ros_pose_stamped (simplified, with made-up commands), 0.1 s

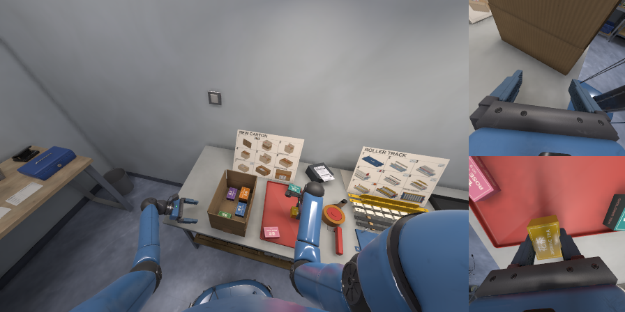R 409 -411 75, 0 0 -100, 92 -39 0, 48. L 507 131 75, -3 -85 -53, -100 3 0, 94. Base. Camera 110 -14 881, 69 -12 -72, -17 -99 0
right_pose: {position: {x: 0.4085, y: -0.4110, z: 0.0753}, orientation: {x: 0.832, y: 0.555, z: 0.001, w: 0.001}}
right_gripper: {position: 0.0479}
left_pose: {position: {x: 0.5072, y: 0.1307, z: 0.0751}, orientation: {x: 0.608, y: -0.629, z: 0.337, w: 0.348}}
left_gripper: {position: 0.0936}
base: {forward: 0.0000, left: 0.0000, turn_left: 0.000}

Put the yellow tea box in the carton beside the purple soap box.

right_pose: {position: {x: 0.4137, y: -0.3954, z: 0.1416}, orientation: {x: 0.810, y: 0.586, z: 0.011, w: 0.026}}
right_gripper: {position: 0.0386}
left_pose: {position: {x: 0.5072, y: 0.1310, z: 0.0751}, orientation: {x: 0.608, y: -0.629, z: 0.337, w: 0.348}}
base: {forward: 0.0000, left: -0.0001, turn_left: 0.000}
